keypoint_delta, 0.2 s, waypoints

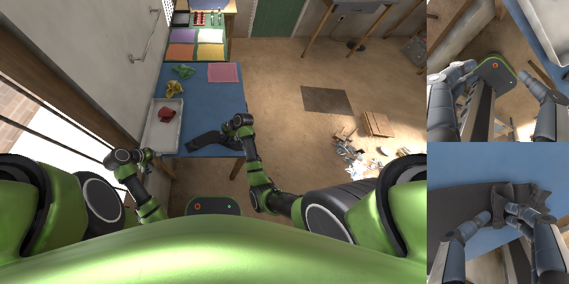R 96 783 413, 9 100 -3, 91 -9 -40, 23, tips 0 -20 145, 12 19 147, -12 19 147. L -311 733 234, 0 100 0, 71 0 71, 65, tips 0 42 146, 12 -41 147, -12 -41 147. Base. Head 0 63. Camera 1575, 0 89 45, 100 0 0

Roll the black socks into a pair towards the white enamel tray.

R516494494494499501486504505t500500500i500500500m500500500 L500500500503500503497500497t500500500i500500500m500500500 B500500500 E501500
